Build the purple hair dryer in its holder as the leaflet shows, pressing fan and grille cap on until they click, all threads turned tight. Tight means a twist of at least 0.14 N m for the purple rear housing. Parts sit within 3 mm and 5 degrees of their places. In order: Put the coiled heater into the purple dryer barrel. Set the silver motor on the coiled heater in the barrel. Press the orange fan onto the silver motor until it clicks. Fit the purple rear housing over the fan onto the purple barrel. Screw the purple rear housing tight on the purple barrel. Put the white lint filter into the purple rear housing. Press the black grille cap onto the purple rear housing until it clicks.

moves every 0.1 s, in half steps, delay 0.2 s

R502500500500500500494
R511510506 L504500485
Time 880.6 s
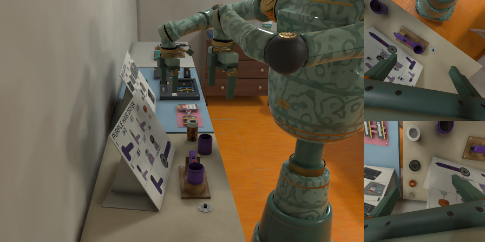C525 R485630614499600501540501408110e536566664 L529603532500600500540500408110e558555466

R527530516500500500490 L510500464
R547552525 L518498436
R562568532500500500489 L525498415e538506425
R569576537 L527498402e549508417
R571580539500500500491 L526500397e557508416
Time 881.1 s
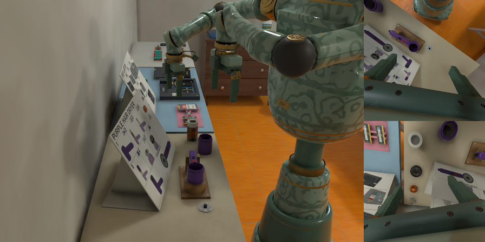C525 R491638618500600501540501409083e539564667 L532603522500600500540500408110e561554459

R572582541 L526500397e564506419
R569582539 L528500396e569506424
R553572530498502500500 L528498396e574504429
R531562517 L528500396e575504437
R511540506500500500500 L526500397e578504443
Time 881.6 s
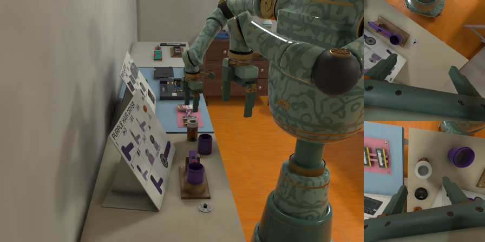C525 R509659628500600501541501409074e545559672 L539603496500600500540500408110e577557438

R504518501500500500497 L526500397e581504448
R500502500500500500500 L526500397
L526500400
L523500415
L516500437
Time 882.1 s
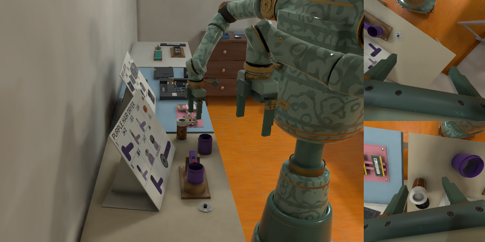C525 R512666630500600500540500408071e546563671 L546603469500600500540500408110e598558423

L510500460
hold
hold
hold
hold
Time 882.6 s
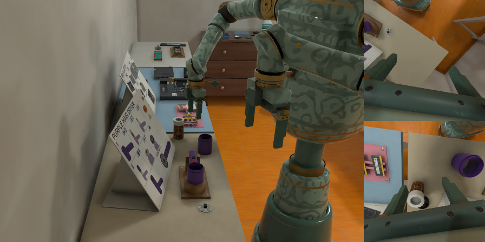C525 R512666629500600500540500408071e546563671 L549603457500600500540500408110e609557419

R482500503
R461500506
R438500508
R429500510
R439500510
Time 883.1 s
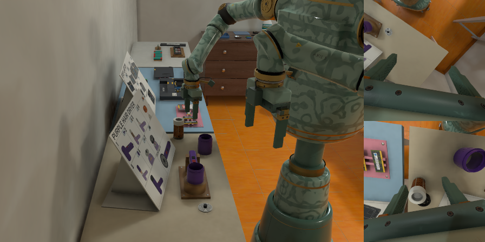C525 R508667630500600500540500408071e546565671 L549603457500600500540500408110e609557419

R457498507502500502500
R476498504
hold
hold
hold
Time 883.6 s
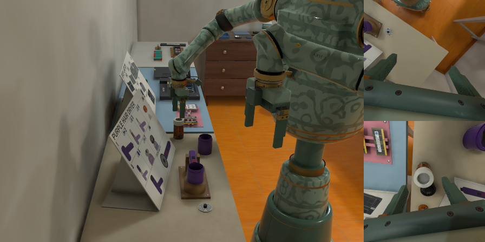C525 R494666632500600501540501408071e543571667 L549603457500600500540500408110e609557419

R504518501
R505536503
R504542501
R502536502
R502522502
hold
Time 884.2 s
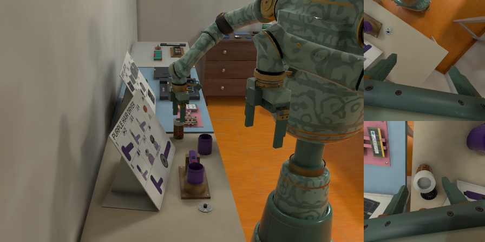C525 R495672632500600501540501408071e543575665 L549603457500600500540500408110e609557419

hold
hold
hold
R500498500500500500466
hold
hold
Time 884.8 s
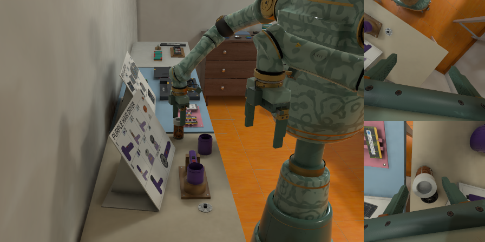C525 R495675633499600501540501408071e543577664 L549603457500600500540500408110e609557419

hold
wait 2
R500474498
R501446494
R504426473
R510422448
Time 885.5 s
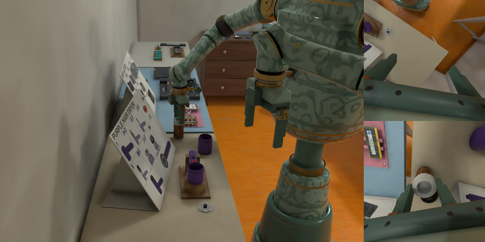C525 R495674632499600501540501408046e543576665 L549603457500600500540500408110e609557419

R514432423
R515450404
R515462396
R515464394
R517466394
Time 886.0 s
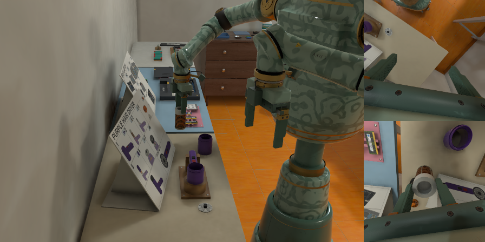C525 R497656617499600501540501408046e541570666 L549603457500600500540500408110e609557419

R517468394
R517472392
R517474392
R519480392
R516484390498498500500
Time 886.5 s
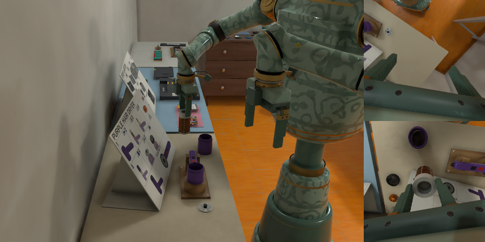C525 R501648589499600501540501408046e533582653 L549603457500600500540500408110e609557419

R516488390
R516492390
R518496390500500500500
R518498390
R517498392e489518396
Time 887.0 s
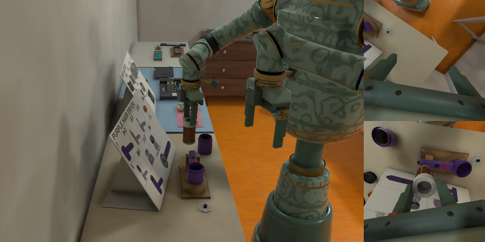C525 R506644560499600500540501409046e523590630 L549603457500600500540500408110e609557419

R516500398e498516401
R514508425
R508514452
R503512479
R501506496
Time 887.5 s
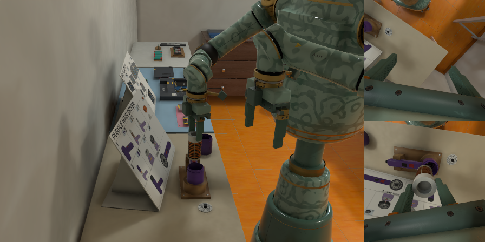C525 R510644535499600501540501409046e521594605 L549603457500600500540500408110e609557419

hold
hold
R502506500
R504514499
R504518499
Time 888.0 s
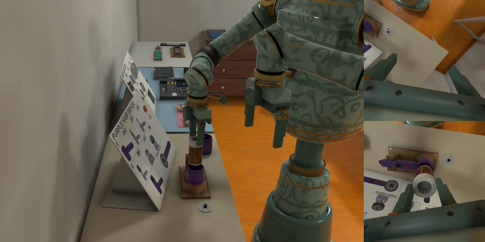C525 R511647531499600500540501408046e521595602 L549603457500600500540500408110e609557419

R502516502
R500516502
R500520500
R502532500
R500544502
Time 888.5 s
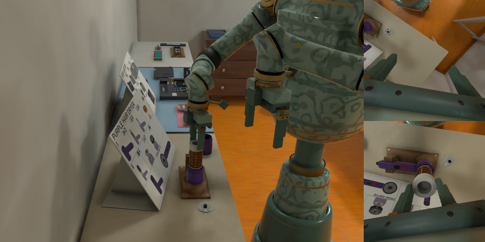C525 R511651531499600500540501409046e523597602 L549603457500600500540500408110e609557419

R500552502
R500554500
R502546500
R500536500
R500528500
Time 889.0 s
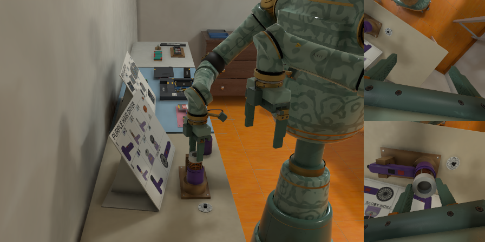C525 R511663531499600501540501409046e527601601 L549603457500600500540500408110e609557419

R500522502
R502512500
hold
hold
hold
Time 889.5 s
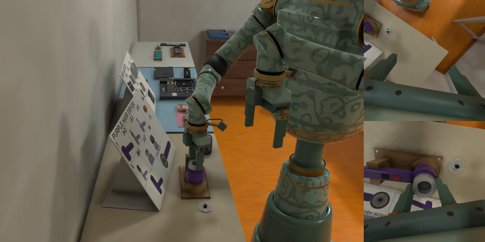C525 R511670531499600500540501409046e529603600 L549603457500600500540500408110e609557419

R500502500500500500512
hold
R500502500
hold
R500486502
R500462502
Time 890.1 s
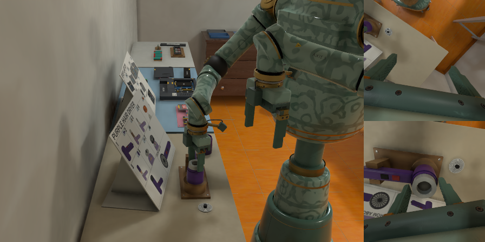C525 R511670531499600501541501409058e529603599 L549603457500600500540500408110e609557419

R499444516500502500500
R499438545500504500500
R500446575502506500500
R499456595502508500500 L500498502
R499466604500508498497
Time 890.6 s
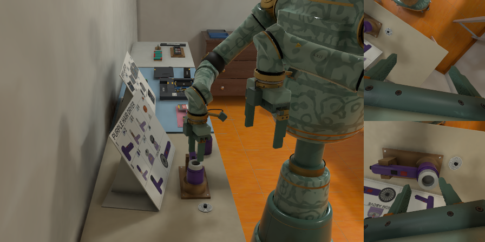C525 R511660535499600500539501408058e526601605 L549603457500600500540500408110e609557419

R499468606500508498500
R499468606502510498500
R499468608502510498500
R499470608502508498500
R497468608502508500500e530450594
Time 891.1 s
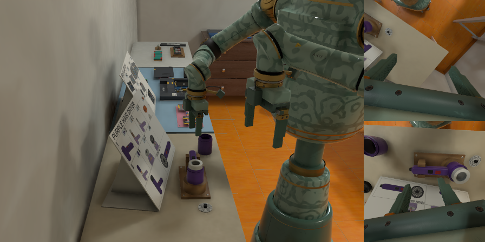C525 R510651558499600500533500406055e526593631 L549603457500600500540500408110e609557419

R497468606502510500497
R499468606502510500500
R499468604500508500500
R498468602500508498500
R498472587500508498500
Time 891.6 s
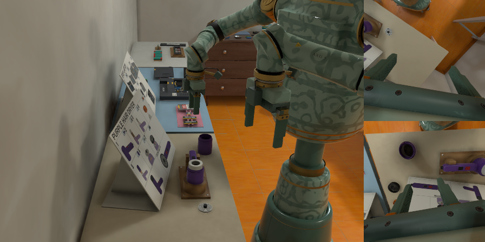C525 R509642588499600501524501403052e533578656 L549603457500600500540500408110e609557419

R499478567500506500500
R499486543
R499494518502502500500
hold
R500500500
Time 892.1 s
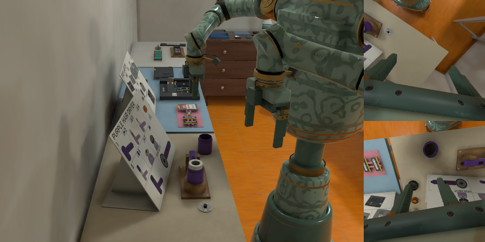C525 R509635609499600500519500402052e541559670 L549603457500600500540500408110e609557419

hold
B499498501
B498493505
B495485510
B493477515
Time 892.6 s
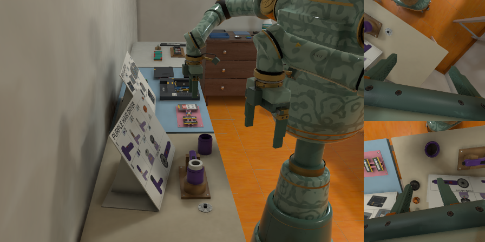C525 R509635609499600501519501402052e541559670 L549603457500600500540500408110e609557419

B490471520
B489466524
B488461526
B487459527
B487460527
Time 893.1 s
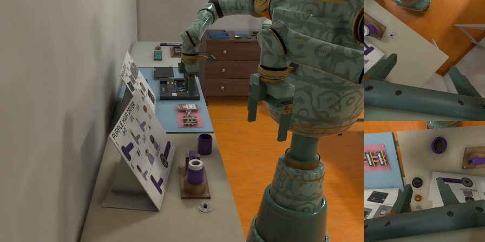C525 R504635616499600501525501403052e533559678 L553603466500600500546500411110e615557432

B488461527
B489463525
B490468522
B492474517
B494481513
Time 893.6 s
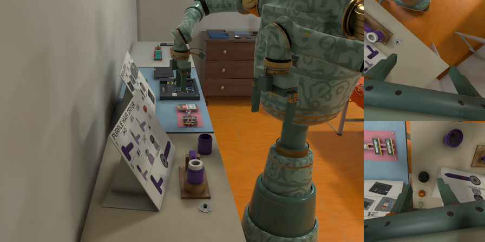C525 R496635626499600501533501406052e518559691 L558602481500600500553500416110e624557455

B496489508
hold
hold
hold
hold
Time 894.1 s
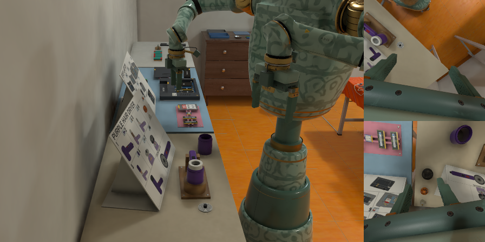C525 R491635631499600501538501407052e511559696 L560602490500600500558500418110e627557464

hold
hold
hold
hold
R500502500 L500502500
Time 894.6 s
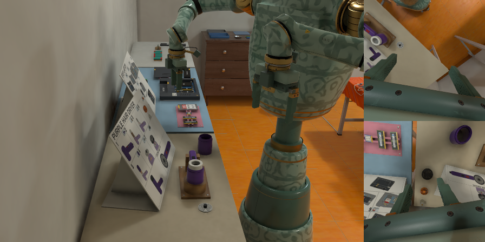C525 R491635631499600501538501407052e511559696 L560603489500600500558500418110e627557464

R500510502e500510500 L500508500e500498498
R500522502e500522500 L500522500e501502496
R500534500e498532500 L500534500e501512494
R502544500e498542498 L500544500e499526494
R502554500e498548498 L500554500e499536494
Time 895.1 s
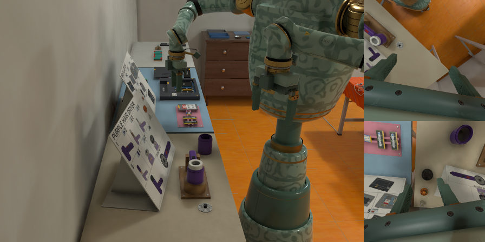C525 R491638631499600501538501407052e511561696 L560605489500600500558500418110e627557464

R500556500e495548497 L500556500e499538496
R500548500e495544497 L502548500e499536496
R500542500e496540499 L502542500e499536494
R500544500e496540499 L500544500e497538494
R500548500e496544499 L500548500e497542494
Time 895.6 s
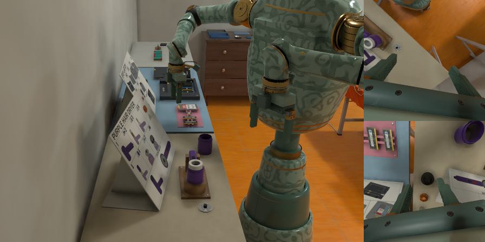C525 R491651631499600501538501407052e511573696 L560619489501600500558500418110e627566462

R500546500e496542499 L500546500e497542494
R500544502e496538499 L500544500e497540494
R502542502e496536499 L500542500e497538494
R502544500e493538497 L502544500e497538494
R500544500e493538497 L502544500e497538494
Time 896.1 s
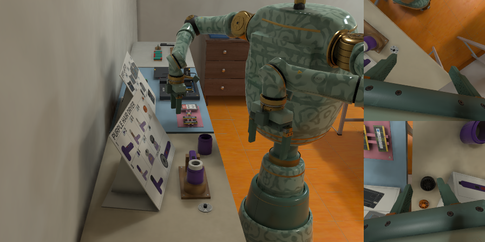C525 R491662631499600501538501407052e510584696 L560630489501600500558500418110e626577461

R500540500e494534499 L500540500e497536492
R500532500e494526499 L500532502e497534492
R500520500e496516501 L502518502
hold
R502500502
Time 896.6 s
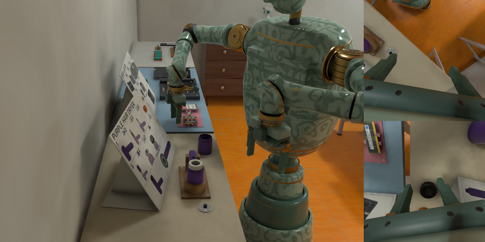C525 R491674631499600501538501407052e508592695 L560642489501600500558500418110e626586459

hold
hold
hold
R476502504
R448502506
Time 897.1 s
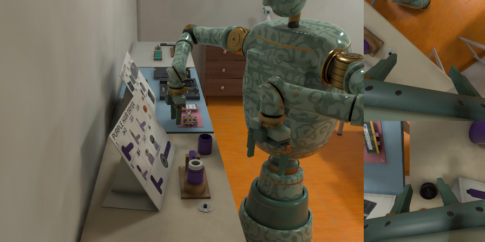C525 R491675631499600501538501407052e508593695 L561642489501600500558500418110e626587459

R425504510
R414506510
R410504509
R409500503
R410496492500502500500
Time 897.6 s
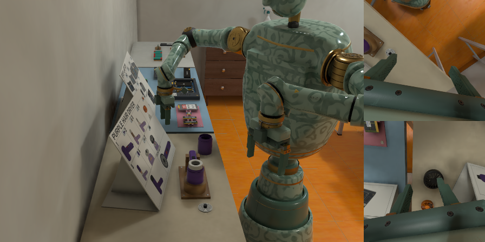C525 R477676632500600501538501407052e507597694 L561642489501600500558500418110e626587459

R412492484500504500500
R413488476500504502500
R416484469500506502500
R414484469500510502500
R413486476500514502500 L500500500
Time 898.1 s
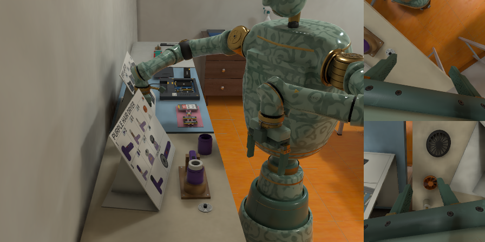C525 R454675630500600501536501407052e501609683 L561642489501600500558500418110e626587459

R413494486501520504500
R416502493501524504500
R439518498500520502500
R465530500500512502500
R486524500501506504500
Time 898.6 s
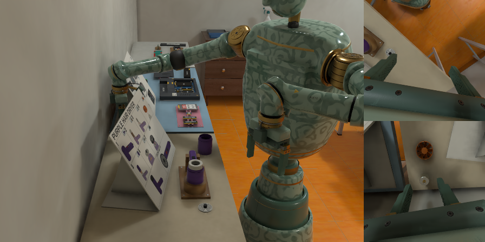C525 R432673625500600500522500402052e492616664 L560642489501600500558500418110e625587459

R496510501
hold
hold
R506516501
R511532502
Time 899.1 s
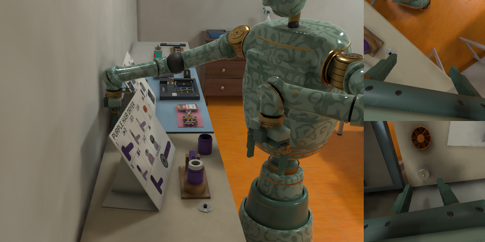C525 R427677625500600500516500401052e491617659 L560642489501600500558500418110e626587459

R511542502502500502500
R506542501
R504540499
R502534500
R500520500
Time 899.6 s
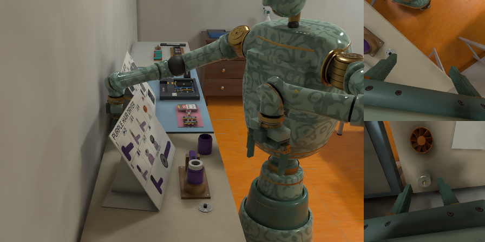C525 R429685625499600501516502401052e492620659 L560642489501600500558500418110e626587459

R500506502
hold
hold
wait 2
R500500500500500500465
hold
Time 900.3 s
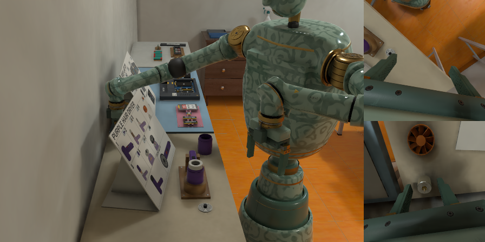C525 R429690625499600502516502401052e493622658 L560642489501600500558500418110e626587459

hold
hold
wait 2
R502472500
R508444501
R532430507
